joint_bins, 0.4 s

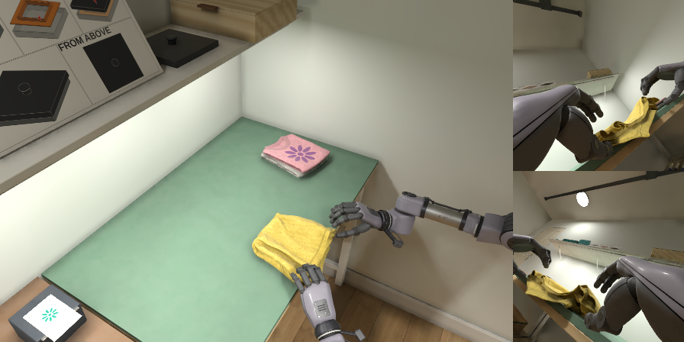R joints 5 9 82 123 -46 -109, 558 -107 38, 69 61 -38, 29 25 92, 45, tips 15 17 124, 23 77 125, 5 77 125, -13 77 122, -34 78 109. L joints 5 9 80 124 -48 -111, 555 103 31, 69 -62 -38, -28 26 -93, 44, tips 15 -17 124, 23 -77 125, 5 -77 125, -13 -77 122, -34 -77 109. Torso joints 494. Base. Camera 326 779 938, 40 -68 -61, -86 -51 1

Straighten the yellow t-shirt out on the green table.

137 121 113 137 126 111 114 128 128 128 128 126 128 128 126 128 128 126 128 128 127 128 136 121 115 136 127 113 108 128 126 128 128 130 128 128 130 128 128 130 128 128 129 128 128 128 128 128
